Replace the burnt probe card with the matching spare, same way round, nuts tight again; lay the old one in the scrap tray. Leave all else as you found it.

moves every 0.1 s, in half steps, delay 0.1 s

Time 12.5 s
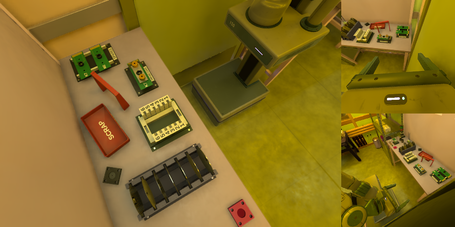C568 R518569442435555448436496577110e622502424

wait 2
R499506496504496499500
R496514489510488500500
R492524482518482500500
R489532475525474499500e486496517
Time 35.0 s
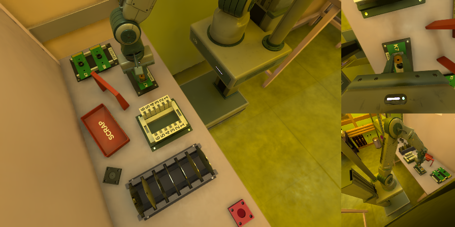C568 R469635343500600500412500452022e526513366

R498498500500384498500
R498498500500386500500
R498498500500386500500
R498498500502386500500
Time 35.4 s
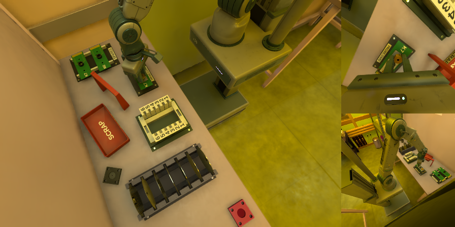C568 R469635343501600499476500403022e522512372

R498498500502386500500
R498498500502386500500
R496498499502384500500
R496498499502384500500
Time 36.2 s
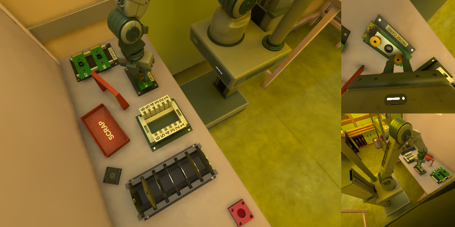C568 R469635343501600500599499486022e516512382

R496498499500386500500
R496498499500386500500
R496498499502386500500
R496498499502386500500
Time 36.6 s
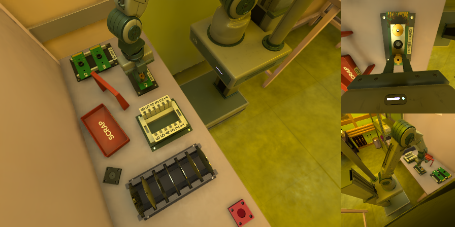C568 R469635343501600500577500564022e512513387

R496498499502386500500
R498498500500384500500
R498498500502384498500
R496498499502394500500
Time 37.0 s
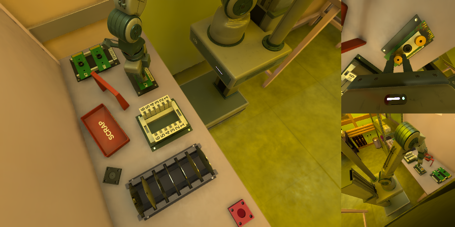C568 R469634343501600499505501600022e509514392

R496498499502432500500
hold
R496498499500496500500
hold
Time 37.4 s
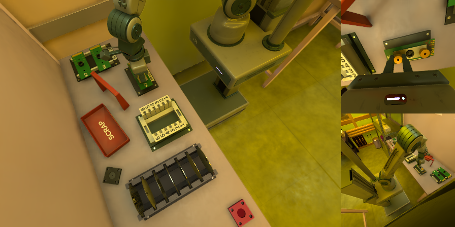C568 R469634343501600499464501593022e506515396

hold
R498500500500548500511
R498500500500594502500
R498502500500616500500
R500504500500616500500
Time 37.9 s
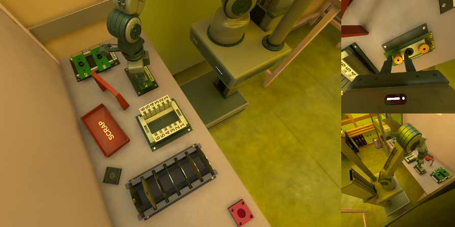C568 R468634343501600499495501600033e507514394

R500504500500614500500
R502502500500614502500
R502498500500614502500
R500498500498614500500
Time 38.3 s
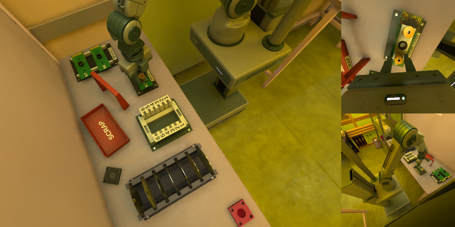C568 R468635343501600500571500570033e511513388

R500500500498616500500
R500500502500616500500
R502498500500614500500
R500498500500614500500
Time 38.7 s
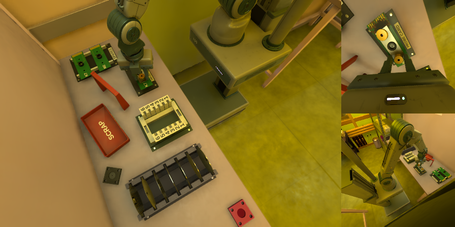C568 R468635343501600500600499494033e515512383

R500500500500614500500
R500500500500614500500
R500500500500614502500
R500500500500614502500
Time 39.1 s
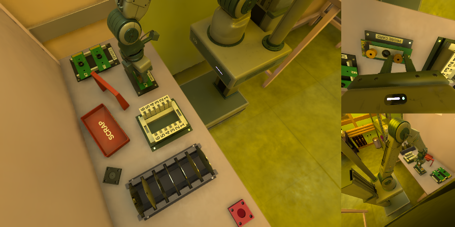C568 R468635343501600500563499423033e518512378

R502500500498616500500
R502500500498616500500e519502471
R500500500500614500500
R500500498500614500500
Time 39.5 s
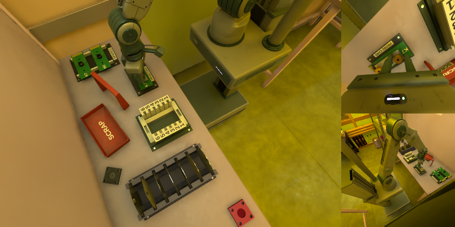C568 R468635343501600499485500401033e522512373

R500500500500614500500
R500500502500614500500
R500500500500614500500
R500500500500614500500
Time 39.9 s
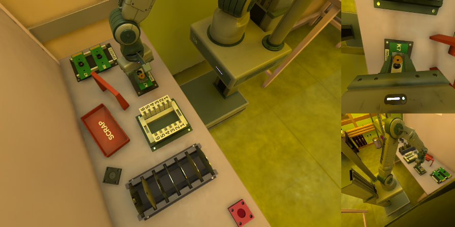C568 R468635343501600500417501444033e525513367

R502500500500614500500
R502500500500614500500
R500500500500616502500
R500500500500608500467
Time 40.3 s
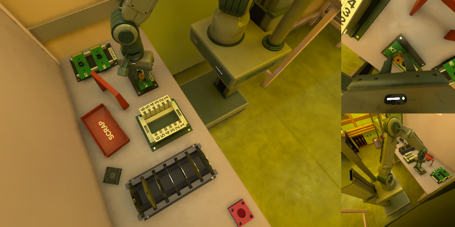C568 R469635343501600500403501524033e529515361

R502500500500572500500
R500500500500532500500
R500500498500506500500
R500500500500488500500
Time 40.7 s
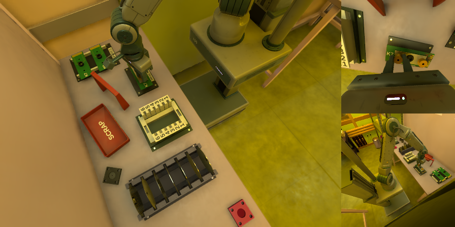C568 R468635343501600499429501571023e531516357

R500498500500448500500
R500498500500408500500
R500498500500388500500
R500498500500384500500
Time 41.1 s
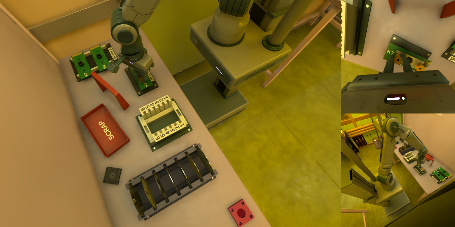C568 R468635343501600500410501543022e530515359

R500498500500386500500
R500498500500386500500
R498498500500386500500
R498498500500384500500
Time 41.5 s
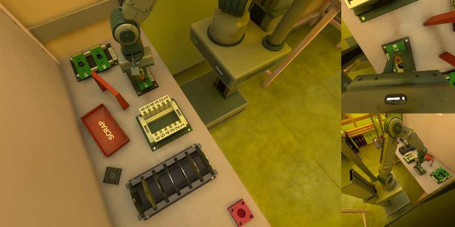C568 R469635343501600500408501462022e526513366

R498498500500384500500
R498496500500386500500
R498496500500386500500
R498496500500386500500
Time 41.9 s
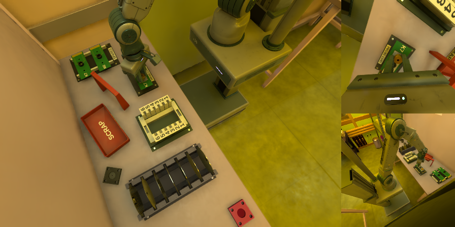C568 R469635343501600500466500406022e523512371

R498496500500386500500
R498496500500386500500
R496496499500384500500
R496496499502384500500
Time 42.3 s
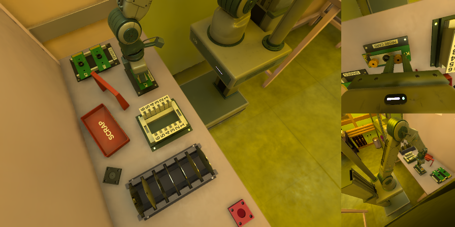C568 R469635343501600500547499412022e519512376

R496496499502386500500
R496496499500386500500
R496496499500386500500
R496496499500386500500
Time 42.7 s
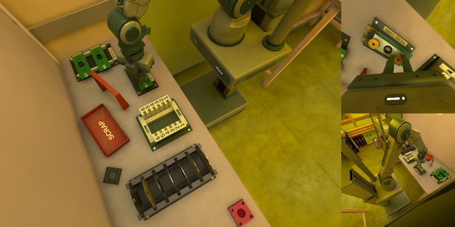C568 R469635343501600500597499475022e516512381

R496496499500386500500
R496496499500386500500
R496496499500384500500
R496496499502384500500
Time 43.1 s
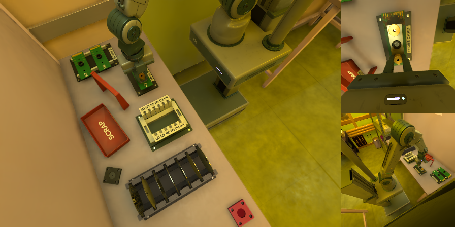C568 R469635343501600500584499555022e513513386

R498496500502386500500
R498496500502386500500
R498496500502386500500
R496496499502392500500
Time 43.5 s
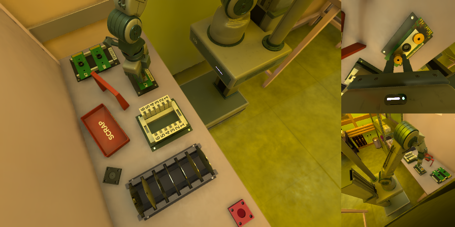C568 R469635343501600500515500599022e509514392

R496496499502432500500
R496496499500474500500
hold
hold
